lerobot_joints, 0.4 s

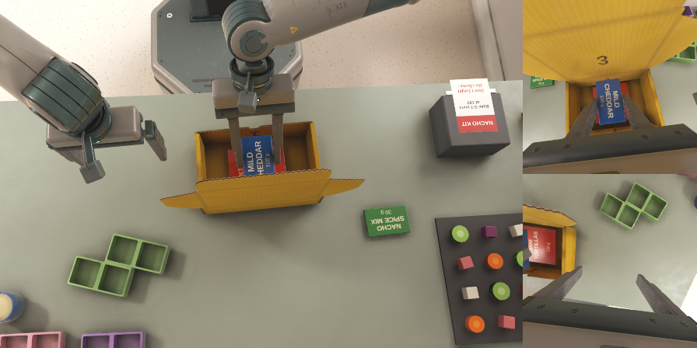R joints 114 27 -108 82 -68 87 -131, 674 -166 124, -2 0 -100, 4 -100 0, 128. L joints 110 25 -103 104 79 -77 84, 683 76 100, 46 2 -89, 3 -100 -1, 58. Torso joints 529. Base. Camera 938 61 899, -27 2 -96, 6 100 1
{"right_j1.pos": 113.8, "right_j2.pos": 26.9, "right_j3.pos": -108.5, "right_j4.pos": 81.8, "right_j5.pos": -67.7, "right_j6.pos": 86.9, "right_j7.pos": -131.4, "right_grip.pos": 100, "left_j1.pos": 110.0, "left_j2.pos": 24.6, "left_j3.pos": -103.4, "left_j4.pos": 104.5, "left_j5.pos": 78.6, "left_j6.pos": -77.0, "left_j7.pos": 83.8, "left_grip.pos": 45, "t1.pos": 529.1, "forward.pos": 0.0, "left.pos": 0.0, "turn_left.pos": 0.0}

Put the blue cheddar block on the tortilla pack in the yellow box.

{"right_j1.pos": 113.8, "right_j2.pos": 27.0, "right_j3.pos": -108.5, "right_j4.pos": 81.9, "right_j5.pos": -67.8, "right_j6.pos": 86.8, "right_j7.pos": -131.3, "right_grip.pos": 100, "left_j1.pos": 105.3, "left_j2.pos": 24.4, "left_j3.pos": -106.6, "left_j4.pos": 106.3, "left_j5.pos": 72.0, "left_j6.pos": -74.1, "left_j7.pos": 87.9, "left_grip.pos": 43, "t1.pos": 530.3, "forward.pos": -0.2, "left.pos": 0.1, "turn_left.pos": 0.0}
